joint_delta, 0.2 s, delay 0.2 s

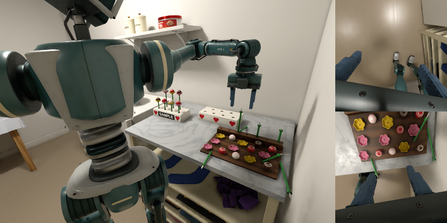R joints 104 52 76 126 -98 -89 -122, -74 -518 274, 2 -2 -100, -83 -56 -1, 59. L joints 83 59 -75 97 -92 100 -142, 473 317 269, 0 0 -100, 0 -100 0, 110. Torso joints 489. Base. Camera -513 -33 508, 87 -32 -38, -38 -92 -8

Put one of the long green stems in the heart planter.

R498420599410556562627471 B500500500
